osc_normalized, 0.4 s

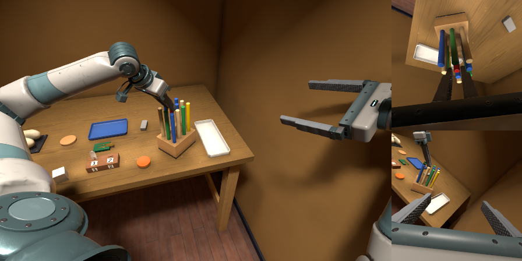R 644 75 1146, 33 89 -30, 89 -19 42, 128. L 573 489 1024, 57 -2 -82, 4 100 0, 21. Camera 125 52 1400, 64 45 -63, 58 -82 0

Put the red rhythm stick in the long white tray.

[0.000, 0.000, 0.000, 0.000, 0.000, 0.000, -1.00, 0.019, 0.000, -0.089, 0.000, 0.000, 0.000, 0.68]
